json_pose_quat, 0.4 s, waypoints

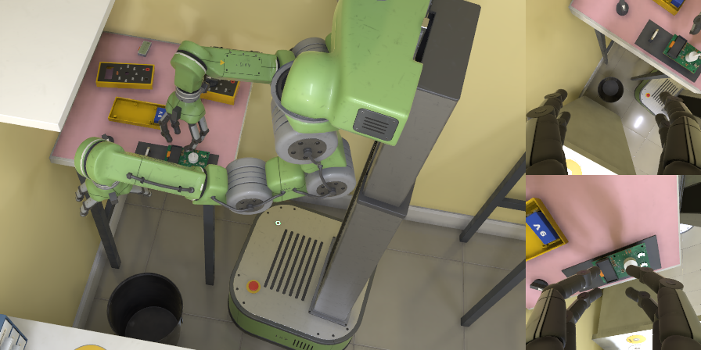R 400 58 79, 5 20 -98, -98 18 -2, 36, tips 18 -26 146, 18 26 147, -18 26 146, -18 -26 147. L 460 300 141, 15 -21 -97, -76 -65 3, 126, tips 18 74 147, 18 -74 147, -18 -74 147, -18 74 147. Base. Camera -10 858 1366, 12 -51 -85, -94 -33 7
{"right": {"position": [0.400, 0.058, 0.079], "rotation": [0.084, -0.638, 0.763, 0.060], "gripper": 0.036, "thumb": [0.018, -0.026, 0.146], "index": [0.018, 0.026, 0.147], "middle": [-0.018, 0.026, 0.146], "ring": [-0.018, -0.026, 0.147]}, "left": {"position": [0.460, 0.300, 0.141], "rotation": [0.065, 0.902, -0.412, 0.111], "gripper": 0.126, "thumb": [0.018, 0.074, 0.147], "index": [0.018, -0.074, 0.147], "middle": [-0.018, -0.074, 0.147], "ring": [-0.018, 0.074, 0.147]}, "base": [0.000, 0.000, 0.000]}

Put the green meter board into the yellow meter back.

{"right": {"position": [0.365, 0.082, 0.070], "rotation": [0.078, -0.760, 0.638, 0.095]}, "left": {"rotation": [0.065, 0.902, -0.413, 0.112]}, "base": [0.000, -0.001, 0.000]}
